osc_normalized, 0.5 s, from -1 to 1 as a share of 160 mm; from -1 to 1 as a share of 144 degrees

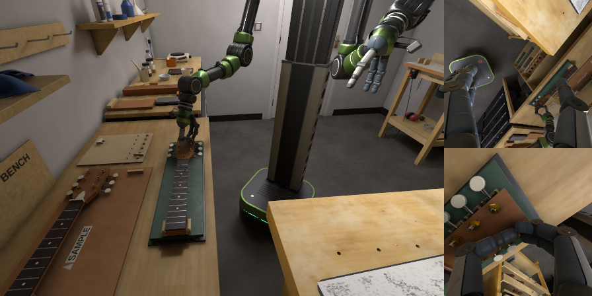R 598 -244 52, -14 -2 -99, -98 -15 14, 1, tips 0 -10 129, 12 5 128, -12 12 132. L 441 324 348, 27 -9 -96, 91 -31 29, 126, tips 0 75 145, 12 -74 147, -12 -74 147. Base. Camera 1182 361 557, -67 -49 -56, -58 81 -2

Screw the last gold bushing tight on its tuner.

[0.030, 0.014, 0.006, -0.001, 0.002, 0.386, 0.82, 0.000, -0.025, 0.000, 0.000, 0.042, 0.012, 0.000, 0.004, -0.006, 0.000, 0.000, 0.000, 0.000, 0.000, 0.000, -1.00, 0.000, 0.000, 0.000, 0.000, 0.000, 0.000, 0.000, 0.000, 0.000, 0.000, 0.000, 0.000]
